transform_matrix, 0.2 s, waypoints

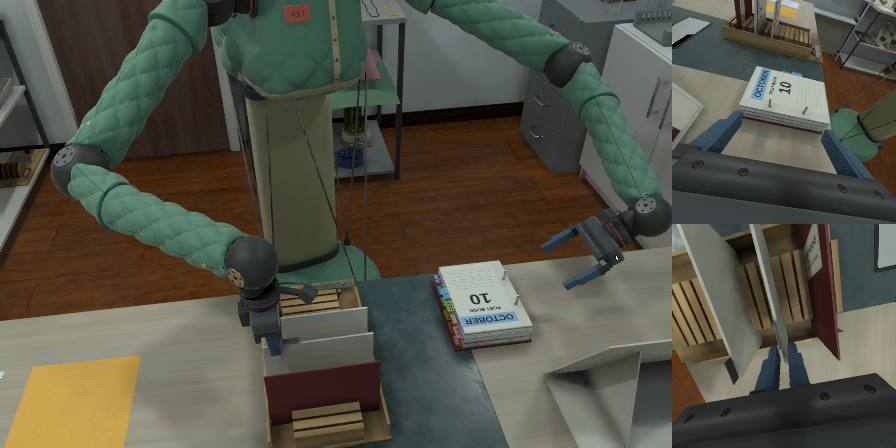R 846 -358 159, 2 8 -100, 97 -24 0, 12. L 857 282 127, -23 -81 -54, -96 27 0, 110. Base. Camera 1575 -504 1012, -74 28 -62, 38 92 -3
right matrix: 0.242 0.970 0.022 0.846 0.967 -0.243 0.081 -0.358 0.084 0.002 -0.996 0.159; gripper: 0.012
left matrix: -0.141 -0.964 -0.227 0.857 -0.522 0.267 -0.810 0.282 0.841 0.004 -0.541 0.127; gripper: 0.110
base: 0.000 0.000 0.000

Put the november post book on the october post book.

right matrix: 0.241 0.970 0.024 0.846 0.967 -0.242 0.081 -0.356 0.085 0.003 -0.996 0.148
left matrix: -0.142 -0.964 -0.227 0.857 -0.522 0.267 -0.810 0.282 0.841 0.004 -0.541 0.127
